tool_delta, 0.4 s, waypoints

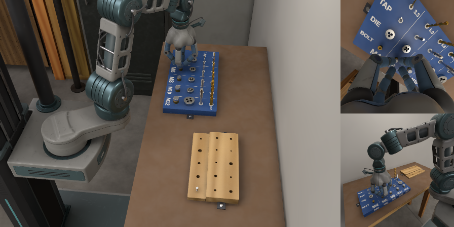R 23 911 1177, 0 100 0, -19 0 -98, 18, tips 0 -19 158, 19 0 158, 0 18 157, -19 0 158. Base. Camera 980, -1 71 70, 100 2 0

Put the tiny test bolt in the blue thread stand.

R531619474501500447501t500500500i501500500m500499500r500500500 B500500500
